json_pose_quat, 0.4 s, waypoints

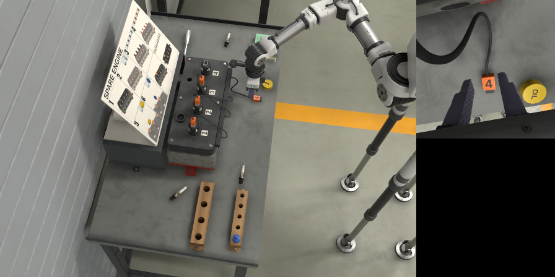R 712 -111 64, 0 0 -100, 2 -100 0, 34. Base. Camera 704 1016 1681, 8 -48 -87, -99 -16 0
{"arm": {"position": [0.712, -0.111, 0.064], "rotation": [0.002, 1.000, 0.012, -0.001], "gripper": 0.034}, "base": [0.000, 0.000, 0.000]}

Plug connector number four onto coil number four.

{"arm": {"position": [0.689, -0.111, 0.026], "rotation": [-0.008, 0.992, -0.039, -0.118]}}
